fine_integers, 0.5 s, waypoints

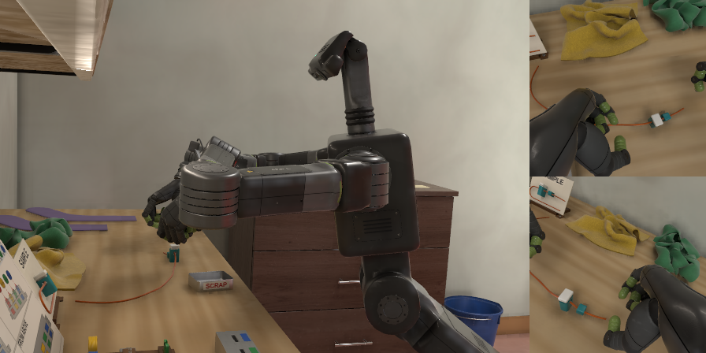R 518 -73 57, -12 34 -93, 87 49 7, 16, tips 17 25 106, 17 68 108, 7 43 74, -10 41 66, -21 40 59. L 438 65 74, -5 -53 -85, -82 -46 34, 8, tips 17 -30 107, 18 -64 108, 6 -43 74, -10 -40 66, -21 -39 60. Camera 136 1399 390, 9 -99 -12, -99 -10 5
51783,-7304,5719,-14188,-24562,-3463,1574,1695,2500,10629,1727,6814,10762,653,4333,7397,-993,4059,6594,-2100,3955,5933,43756,6507,7387,23026,-12220,2908,840,1737,-3007,10652,1761,-6374,10788,635,-4321,7428,-965,-4047,6617,-2114,-3898,5960

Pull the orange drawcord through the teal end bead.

52729,-8955,7241,-14168,-24562,-3451,1625,1683,2481,10637,1724,6809,10766,575,4322,7319,-999,4066,6547,-2142,3948,5877,42789,8171,8893,23114,-12321,2882,829,1745,-3077,10673,1737,-6285,10792,631,-4313,7430,-967,-4050,6633,-2044,-3885,5900
